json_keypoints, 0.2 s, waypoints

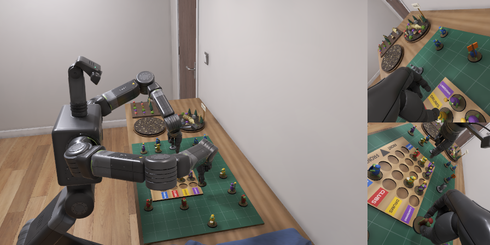R 496 -119 100, 9 -2 -100, 8 100 -1, 6, tips 15 30 125, 16 58 126, 7 44 70, -10 40 62, -21 39 56. L 450 173 89, -2 -4 -100, -27 -96 4, 23, tips 15 -20 125, 15 -73 126, 6 -43 73, -10 -41 65, -21 -39 59. Base. Camera 185 -1206 875, 19 89 -41, 98 -22 -1
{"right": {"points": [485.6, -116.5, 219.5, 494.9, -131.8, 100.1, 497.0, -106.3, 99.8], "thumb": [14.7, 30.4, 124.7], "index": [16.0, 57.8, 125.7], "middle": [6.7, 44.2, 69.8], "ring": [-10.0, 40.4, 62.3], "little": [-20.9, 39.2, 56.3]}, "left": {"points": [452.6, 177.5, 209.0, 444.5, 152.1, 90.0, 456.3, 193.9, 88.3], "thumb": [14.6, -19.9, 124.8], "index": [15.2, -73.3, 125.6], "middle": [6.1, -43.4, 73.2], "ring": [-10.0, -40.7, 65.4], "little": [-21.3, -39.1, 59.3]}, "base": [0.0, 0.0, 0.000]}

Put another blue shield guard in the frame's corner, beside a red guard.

{"right": {"points": [462.4, -89.4, 219.0, 471.6, -103.5, 99.8, 477.7, -84.5, 99.7], "thumb": [14.8, 34.9, 123.7], "index": [16.7, 53.0, 124.3], "middle": [6.7, 44.1, 69.6], "ring": [-10.2, 40.5, 62.7], "little": [-20.5, 39.2, 56.2]}, "left": {"points": [470.5, 198.6, 214.2, 462.2, 174.4, 95.0, 474.3, 216.0, 93.6], "thumb": [14.8, -20.1, 124.8], "index": [15.1, -72.9, 125.6], "middle": [6.0, -43.5, 74.1], "ring": [-10.0, -40.8, 65.5], "little": [-21.2, -39.2, 59.7]}}
